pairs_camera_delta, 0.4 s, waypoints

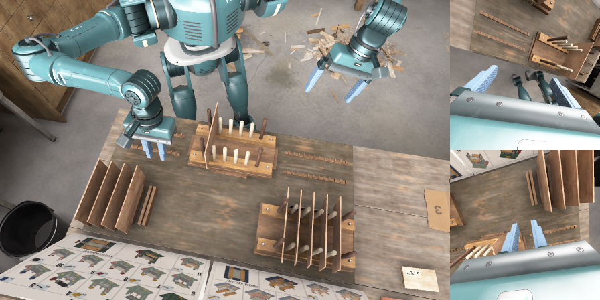R -178 10 730, -5 64 76, -98 -17 9, 26. L 275 -153 742, -28 59 76, -96 -19 -20, 110. Base. Camera 874, 0 -44 -90

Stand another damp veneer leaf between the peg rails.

R: position x=-92 y=+89 z=+14 rotation rx=-0.2 ry=-0.1 rz=+0.1 | L: position x=+0 y=+0 z=+0 | base forward=+0 left=+0 turn_left=+0.0
